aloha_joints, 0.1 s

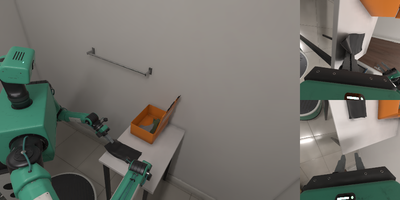R joints 82 70 -91 117 80 -58 -83, 558 -309 160, 33 28 -90, 68 59 43, 30. L joints 1 28 -34 130 -152 59 -92, 444 48 56, 51 -61 -60, 39 -45 80, 3. Torso joints 654. Base. Camera 319 -752 1063, 34 72 -61, 93 -35 10
[0.022, 0.491, -0.598, 2.277, -2.654, 1.038, -1.604, 0.03, 1.427, 1.228, -1.583, 2.038, 1.402, -1.021, -1.449, 0.27, 0.654, 0.000, 0.000, 0.000]

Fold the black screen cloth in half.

[0.156, 0.425, -0.638, 2.280, -2.655, 1.301, -1.536, 0.03, 1.427, 1.229, -1.583, 2.039, 1.401, -1.019, -1.449, 0.27, 0.655, 0.000, 0.000, 0.000]
